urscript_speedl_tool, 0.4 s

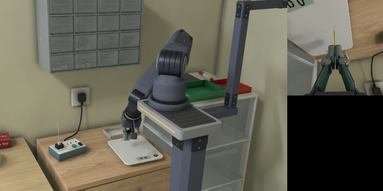R -37 693 1405, -15 90 42, -98 -6 -21, 0. Camera 780, 2 34 94, 100 -5 0

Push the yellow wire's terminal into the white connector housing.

speedl(in_tool([0.039, 0.066, -0.031, 0.18, 0.39, 0.55]), a=5)
rq_move(255)
